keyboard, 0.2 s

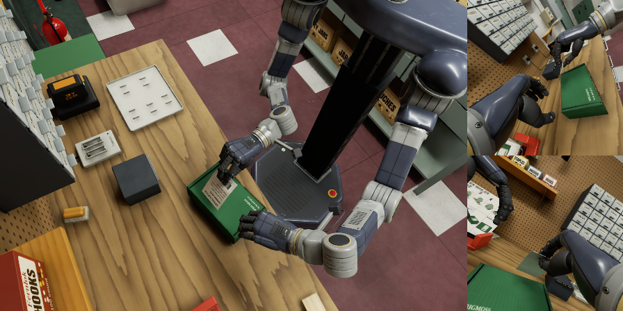R 18 837 374, -52 68 -51, -57 -72 -38, 0, tips 15 39 123, 23 51 125, 6 53 124, -10 43 56, -22 42 51. L 101 822 231, -27 95 15, 83 31 -47, 39, tips 15 -20 124, 21 -74 126, 4 -75 126, -12 -75 122, -27 -77 109. Base. Camera 1899, 4 88 47, 100 -5 0

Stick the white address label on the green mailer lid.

R> w1
